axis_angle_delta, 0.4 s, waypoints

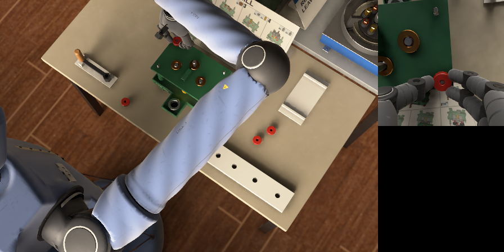R 733 31 979, -1 0 -100, 15 99 0, 20, tips 0 -23 175, 15 21 177, -15 19 176. Base. Camera 196 -504 2509, 19 20 -96, 59 -81 -5

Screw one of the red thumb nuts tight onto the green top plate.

position: -0.1 0.1 0.0; rotation: 0.00 0.00 -1.00 15.4; gripper: 0.5; thumb: 0.0 1.3 -0.5; index: 0.0 -1.0 -0.3; middle: 0.0 -0.9 -0.4
